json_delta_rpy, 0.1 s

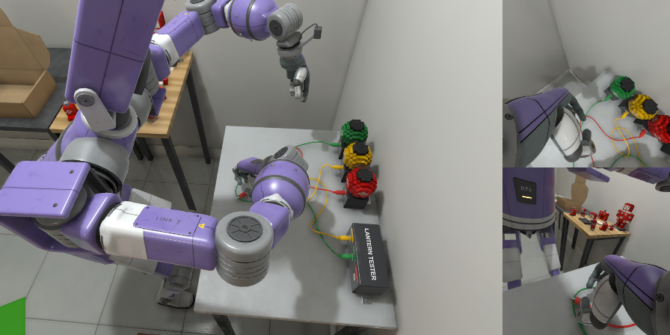R 352 55 38, -23 -19 -95, -64 76 0, 9, tips 18 29 106, 18 64 107, 7 43 74, -10 40 66. L 510 251 202, 9 -73 -68, -30 -67 68, 9, tips 17 -30 106, 17 -65 108, 6 -43 74, -10 -40 66. Base. Camera 430 -422 823, -6 58 -81, 100 8 -2

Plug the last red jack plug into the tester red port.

{"right": {"position": {"x": 0.0, "y": 0.1, "z": -7.1}}}
